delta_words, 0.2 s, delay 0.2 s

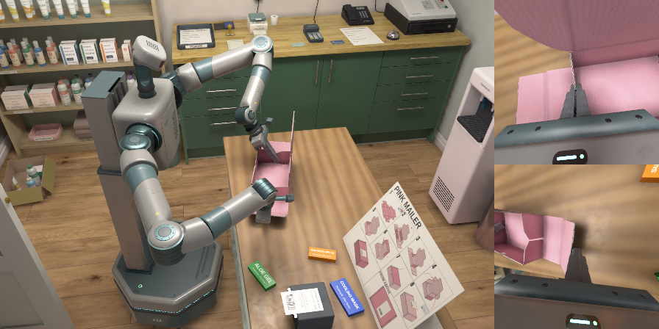R 59 1141 1073, 6 91 42, -13 42 -90, 0. L 120 1167 1455, 53 85 -7, -14 0 -99, 2. Base. Camera 1192, -1 63 77, 100 1 0

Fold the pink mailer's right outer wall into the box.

R right 5 up 3 away 29 tipaway 9 tipright 1 L down 4 near 2 tipaway 0 close 2 B500500500
